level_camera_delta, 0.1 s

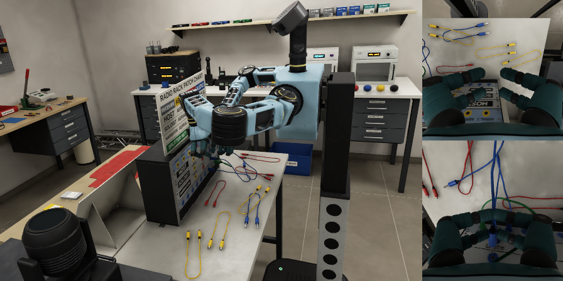R 27 660 1397, 3 98 17, -35 17 -92, 0, tips 19 -4 107, 19 6 107, -19 12 107, -19 -12 107. L -54 500 1047, 19 98 -7, -36 0 -93, 20, tips 19 18 109, 19 -18 109, -19 -18 109, -19 18 109. Base. Camera 1607, -3 38 92, 100 8 0

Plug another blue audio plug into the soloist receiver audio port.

R496498503501497499500t500511490i500484485m500482484r500518484 L500500500500500500501t500501500i500499500m500499500r500501500 B500500500
